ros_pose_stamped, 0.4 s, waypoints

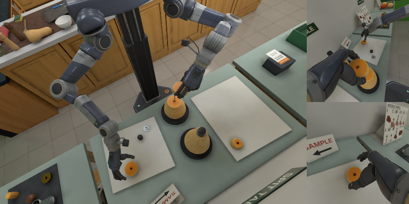R 592 -384 88, 33 26 -91, 64 -77 1, 89, tips 15 -5 124, 23 99 125, 7 99 126, -10 40 66, -21 39 60. L 426 25 276, -30 -30 -91, -69 73 -2, 68, tips 15 -6 125, 24 -88 126, 6 -91 125, -10 -42 56, -22 -41 51. Base. Camera 757 -198 866, -48 11 -87, 45 88 -14
right_pose: {position: {x: 0.5922, y: -0.3840, z: 0.0879}, orientation: {x: -0.918, y: -0.334, z: -0.204, w: 0.067}}
right_gripper: {position: 0.0886}
right_thumb: {thumb_x: 0.0148, thumb_y: -0.0049, thumb_z: 0.1244}
right_index: {index_x: 0.0235, index_y: 0.0985, index_z: 0.1253}
right_middle: {middle_x: 0.0066, middle_y: 0.0989, middle_z: 0.1256}
right_ring: {ring_x: -0.0099, ring_y: 0.0402, ring_z: 0.0661}
right_little: {little_x: -0.0208, little_y: 0.0389, little_z: 0.0597}
left_pose: {position: {x: 0.4262, y: 0.0250, z: 0.2759}, orientation: {x: 0.359, y: -0.908, z: 0.087, w: 0.199}}
left_gripper: {position: 0.0680}
left_thumb: {thumb_x: 0.0155, thumb_y: -0.0062, thumb_z: 0.1246}
left_index: {index_x: 0.0237, index_y: -0.0875, index_z: 0.1257}
left_middle: {middle_x: 0.0061, middle_y: -0.0907, middle_z: 0.1252}
left_ring: {ring_x: -0.0096, ring_y: -0.0420, ring_z: 0.0563}
left_little: {little_x: -0.0218, little_y: -0.0413, little_z: 0.0507}
base: {forward: 0.0000, left: 0.0000, turn_left: 0.000}

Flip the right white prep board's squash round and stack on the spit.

right_pose: {position: {x: 0.5925, y: -0.3846, z: 0.0814}, orientation: {x: -0.918, y: -0.334, z: -0.205, w: 0.065}}
right_gripper: {position: 0.0894}
right_thumb: {thumb_x: 0.0149, thumb_y: -0.0051, thumb_z: 0.1241}
right_middle: {middle_x: 0.0062, middle_y: 0.0991, middle_z: 0.1256}
right_ring: {ring_x: -0.0100, ring_y: 0.0406, ring_z: 0.0663}
right_little: {little_x: -0.0208, little_y: 0.0397, little_z: 0.0593}
left_pose: {position: {x: 0.4149, y: -0.0045, z: 0.2683}, orientation: {x: 0.347, y: -0.912, z: 0.087, w: 0.201}}
left_gripper: {position: 0.0533}
left_thumb: {thumb_x: 0.0165, thumb_y: -0.0294, thumb_z: 0.1225}
left_index: {index_x: 0.0228, index_y: -0.0752, index_z: 0.1256}
left_middle: {middle_x: 0.0057, middle_y: -0.0784, middle_z: 0.1241}
left_ring: {ring_x: -0.0098, ring_y: -0.0418, ring_z: 0.0565}
left_little: {little_x: -0.0215, little_y: -0.0413, little_z: 0.0507}
base: {forward: -0.0001, left: 0.0001, turn_left: 0.000}
